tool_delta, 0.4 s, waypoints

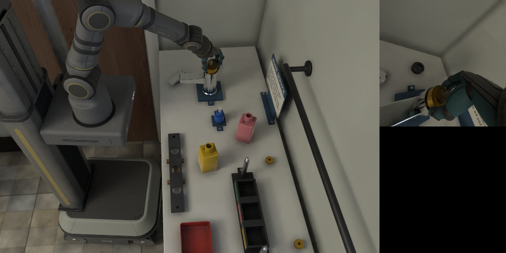R 79 867 930, 0 100 -3, 75 2 66, 41, tips 13 12 104, 17 67 105, 2 64 106. Base. Camera 1007, 0 80 60, 100 0 0

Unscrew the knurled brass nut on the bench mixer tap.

R502500498498502397486t499518497i500486497m501489497 B500500500
